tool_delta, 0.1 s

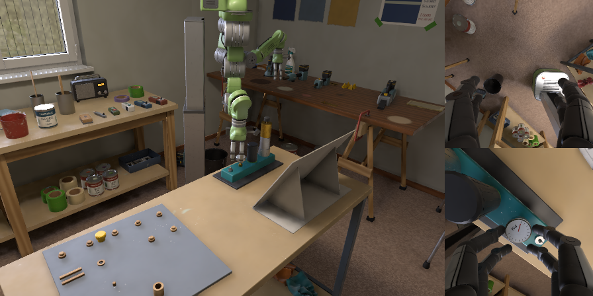R 80 654 1255, 0 100 0, -7 0 -100, 44, tips 18 -30 147, 18 31 147, -18 21 144, -18 -20 145. L 378 518 2206, 0 100 0, 4 0 -100, 126, tips 18 74 147, 18 -74 147, -18 -74 147, -18 74 147. Base. Camera 751, 1 44 90, 100 -2 0

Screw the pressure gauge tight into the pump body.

R501507500500500450507t500497500i500503500m500510502r500489502 B500500500
